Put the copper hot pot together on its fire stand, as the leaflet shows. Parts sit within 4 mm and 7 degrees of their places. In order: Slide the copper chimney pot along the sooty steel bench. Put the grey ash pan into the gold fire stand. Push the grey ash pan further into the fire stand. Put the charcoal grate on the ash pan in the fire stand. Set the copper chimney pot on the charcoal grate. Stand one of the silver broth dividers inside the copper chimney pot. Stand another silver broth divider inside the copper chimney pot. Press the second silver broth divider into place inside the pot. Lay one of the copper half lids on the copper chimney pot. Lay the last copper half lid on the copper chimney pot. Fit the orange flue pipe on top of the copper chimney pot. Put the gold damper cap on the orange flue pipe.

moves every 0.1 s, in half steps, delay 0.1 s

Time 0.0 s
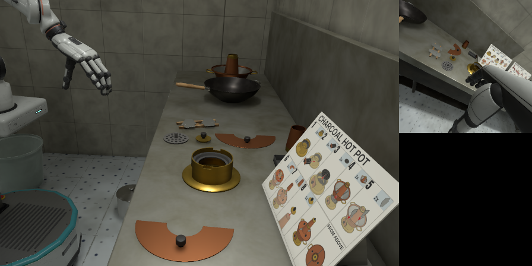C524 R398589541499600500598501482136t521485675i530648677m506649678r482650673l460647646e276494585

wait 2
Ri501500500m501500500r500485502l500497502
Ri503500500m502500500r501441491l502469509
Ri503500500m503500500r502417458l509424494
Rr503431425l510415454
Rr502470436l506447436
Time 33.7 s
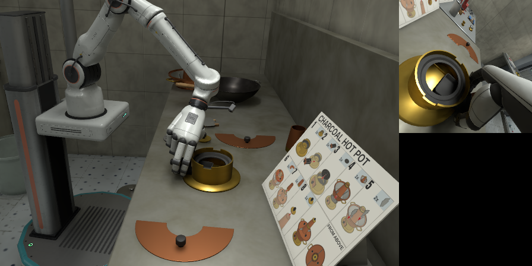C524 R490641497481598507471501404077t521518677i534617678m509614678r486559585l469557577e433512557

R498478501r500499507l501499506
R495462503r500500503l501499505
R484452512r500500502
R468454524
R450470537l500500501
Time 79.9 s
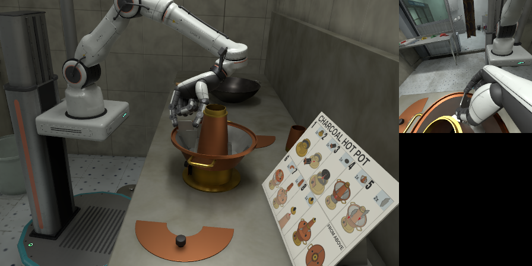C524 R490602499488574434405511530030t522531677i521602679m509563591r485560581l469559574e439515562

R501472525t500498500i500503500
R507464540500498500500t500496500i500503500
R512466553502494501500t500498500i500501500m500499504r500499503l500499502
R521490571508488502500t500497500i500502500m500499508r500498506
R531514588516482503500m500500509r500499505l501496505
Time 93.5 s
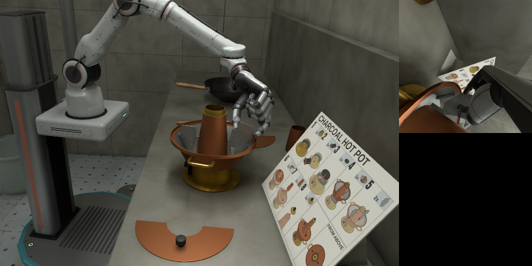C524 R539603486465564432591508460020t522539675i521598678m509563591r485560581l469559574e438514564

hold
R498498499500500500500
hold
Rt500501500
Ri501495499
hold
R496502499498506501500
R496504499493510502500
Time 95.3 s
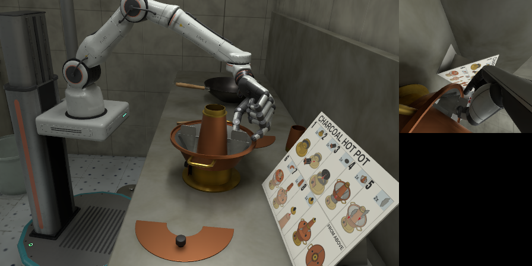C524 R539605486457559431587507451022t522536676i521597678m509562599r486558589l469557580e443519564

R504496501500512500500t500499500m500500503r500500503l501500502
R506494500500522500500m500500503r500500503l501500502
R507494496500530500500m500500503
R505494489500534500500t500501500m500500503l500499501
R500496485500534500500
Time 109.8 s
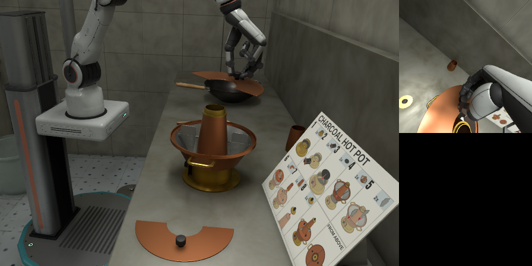C524 R531565513479598498598521508016t522548676i534586678m509584678r486561579l469560572e422506557

R468570501499462502500
R469576506502462501500
R469578508502466501500
R472574509500470500500
R478562510500478500500
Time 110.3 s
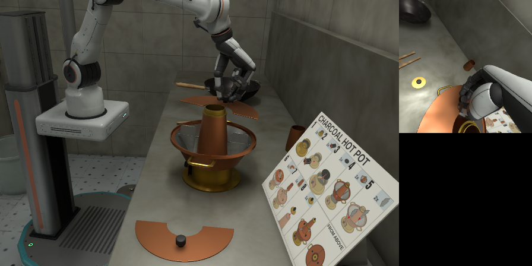C524 R523586514481598491589521541016t522548676i534586678m509584678r486561579l469560572e420505555

R485544508500488500500
R491520504
hold
hold
hold
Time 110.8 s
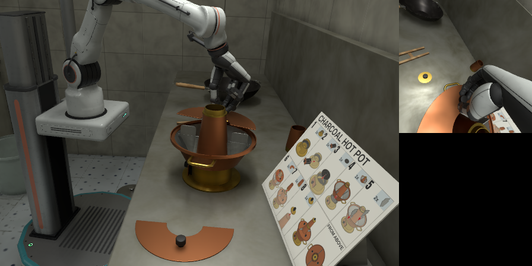C524 R520594515482598490585521548016t522548676i534586678m509584678r486561579l469560572e420505555

R498496501499500496500
R498496501498500491500
R494500492498500491500
R491510481
R492520479501500498500
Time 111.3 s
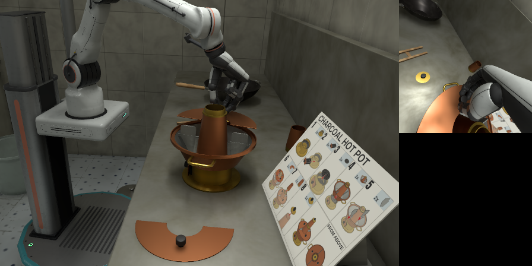C524 R520595514487598489586517548016t522548676i534586678m509584678r486561579l469560572e418504556

R494524484
R494526492
R495526496
R498522499
R498516499
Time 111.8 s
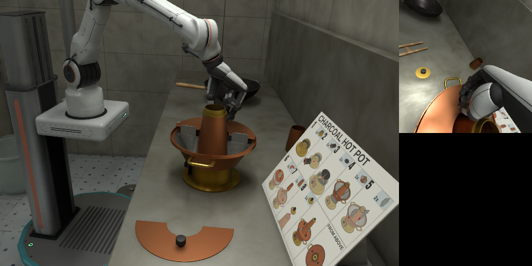C524 R519602511487599489586516548016t522548676i534586678m509584678r486561579l469560572e419505553

R498512499
R498510499
R498504499
hold
hold
R498500501t501511497i499494498m500495498
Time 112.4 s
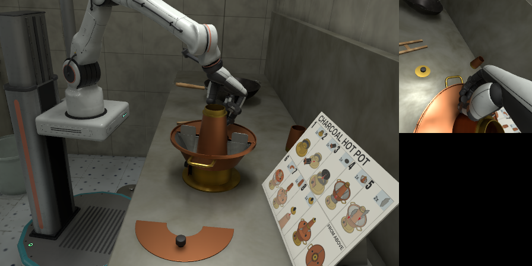C524 R519605510487599489586516548018t522546677i534586679m509585678r486561579l469560572e420506553

Rt500501500i500500501m500499500
Rt500499500i500501500m500501500
Rt500499500i500502500m500502500
Rt500499499i500502499m500503499
Rt500498500i500503500m500503500
Rt500495500i500506500m500507500r500498505l501498504
Ri500507500m500505500l500498504
Rt500498500r500496506l501497508
Ri500505501r500498507l500499505
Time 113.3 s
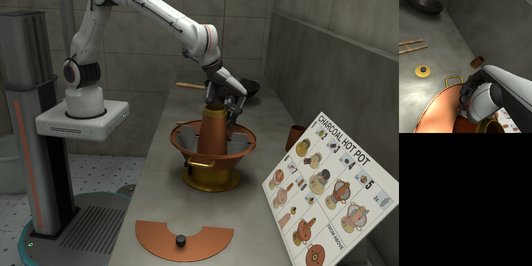C524 R519605510487599489586516548029t522541677i534591677m509592678r486559583l469558575e420506553

R498490501r500499506l500500504
R498472501r500501505l501500502
R498448501499500498500t500498500m500502500r500500503l501500502
R496424501496500493500i500499500r500500503l501500502
R496408493493502490500l500500502
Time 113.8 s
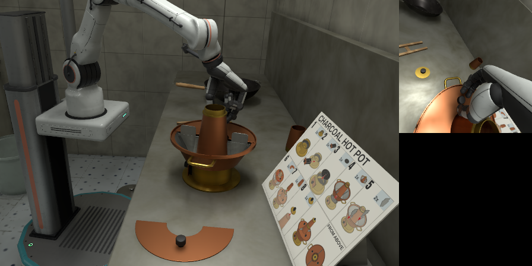C524 R519600510488599489586516548032t522541676i534596678m509593678r486557592l469557582e418505554

R496396478492506485500l500499502
R496404457492510485500i500499500
R495422432494512486500l501499501
R495444409495514488500
R493466394498516491500
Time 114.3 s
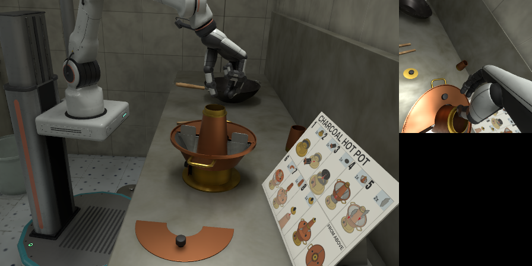C524 R519575501499598482591508541034t521539676i534594678m509594678r486557594l469556584e410501557

R490488391500518494500
R484504389499518496500
R480514390501518498500
R479522392501518498500
R475532393502516499500
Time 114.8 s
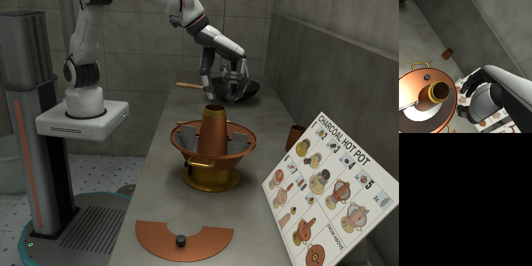C524 R516572472502598483596503526034t521539676i534594678m509594678r486557594l470555585e414506545

R472536396503516497500
R469542399503516497500
R468548403502516499500
R467554407502514499500
R465558413502514499500
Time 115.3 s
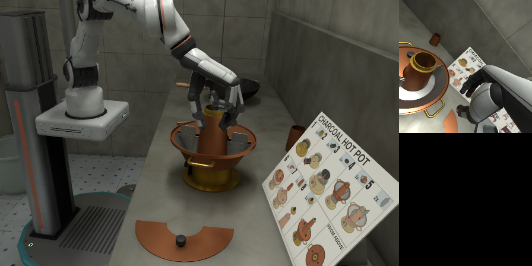C524 R509583444501599487599501511034t521539676i534594678m509594678r486557594l470555585e417517529

R462562416504514499500
R463566420504512499500
R463572427504512499500
R464580431504512499500
R468586439504510499500
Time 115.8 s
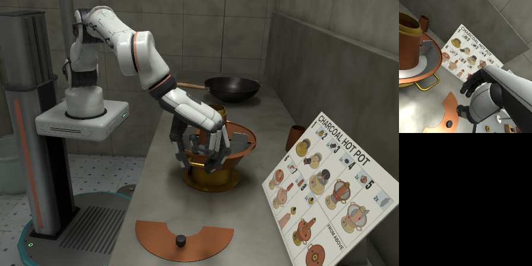C524 R499601421500600493600500499034t521539676i534594678m509594678r486557594l470555585e418533513

R469592447504508499500
R476594460504506499500
R482592470504506499500
R490578483504504501500
R494558492502502501500
